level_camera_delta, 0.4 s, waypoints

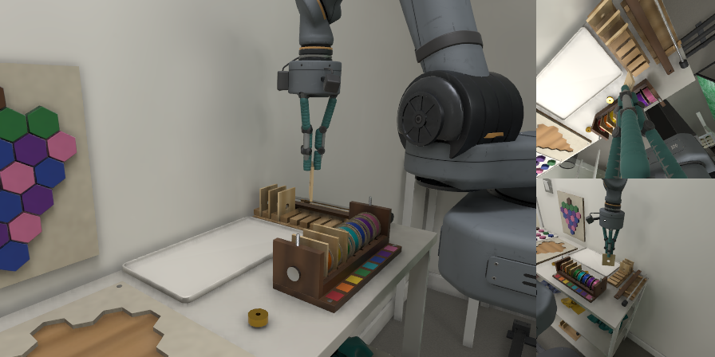R 87 147 754, -2 100 2, 56 0 83, 10. Base. Camera 308, 0 23 97, 100 0 0

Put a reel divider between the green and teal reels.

R522487414499439499496 B500500500
